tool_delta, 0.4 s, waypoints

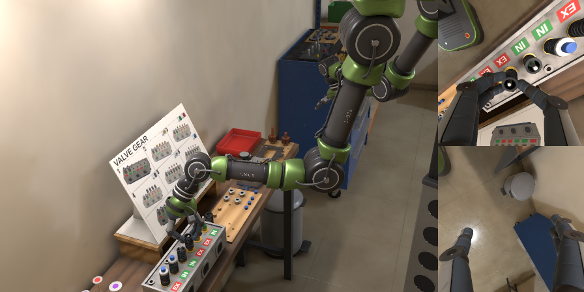R 438 908 1800, -12 96 26, -67 -27 69, 126, tips 0 -75 146, 12 74 147, -12 74 147. L -163 887 1018, 5 100 1, -92 5 -38, 18, tips 0 18 144, 12 -17 146, -12 -17 146. Base. Camera 1867, -4 50 87, 100 8 0

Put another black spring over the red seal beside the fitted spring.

R500500500 L500500512500500500485t500489496i500509497m500509497
